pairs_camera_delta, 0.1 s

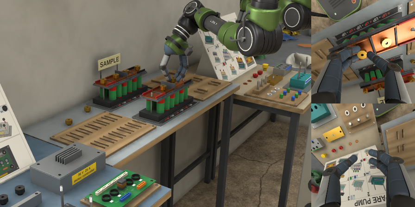R 396 -317 1936, -2 93 36, -76 22 -62, 26, tips 0 -22 145, 12 21 146, -12 21 147. L 62 -95 1594, -8 92 37, -88 11 -47, 15, tips 0 17 145, 12 -15 147, -12 -16 147. Base. Camera 1463, 2 -93 -37

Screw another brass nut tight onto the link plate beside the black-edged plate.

R: position x=+0 y=+0 z=+0 grip=-1 thumb thumb_x=+0 thumb_y=+0 thumb_z=+0 index index_x=+0 index_y=+0 index_z=+0 middle middle_x=+0 middle_y=+0 middle_z=+0 | L: position x=+0 y=+7 z=+3 rotation rx=+0.0 ry=-0.1 rz=+0.1 grip=-14 thumb thumb_x=+0 thumb_y=-8 thumb_z=-3 index index_x=+0 index_y=+8 index_z=-3 middle middle_x=+0 middle_y=+6 middle_z=-2 | base forward=+0 left=+0 turn_left=+0.0
